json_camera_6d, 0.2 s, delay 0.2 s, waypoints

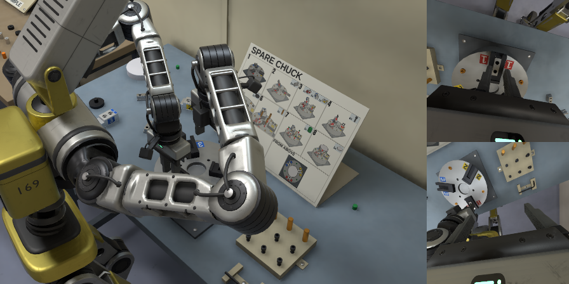R 4 4 1049, 1 73 68, 57 56 -61, 110. L -108 77 1256, 0 74 68, -70 -48 53, 26. Base. Camera 1032, -1 -74 -68
{"right": {"position": [0.004, 0.004, 1.049], "rotation": [0.823, -0.389, 0.413, 0.567, 0.556, -0.608], "gripper": 0.110}, "left": {"position": [-0.108, 0.077, 1.256], "rotation": [-0.714, 0.475, -0.515, -0.701, -0.480, 0.528], "gripper": 0.026}, "base": [0.000, 0.000, 0.000]}

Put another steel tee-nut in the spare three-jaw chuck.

{"right": {"position": [0.004, 0.004, 1.049], "rotation": [0.824, -0.389, 0.413, 0.567, 0.556, -0.608], "gripper": 0.110}, "left": {"position": [-0.130, 0.018, 1.314], "rotation": [-0.719, 0.478, -0.506, -0.695, -0.482, 0.533], "gripper": 0.034}, "base": [0.000, 0.000, 0.000]}
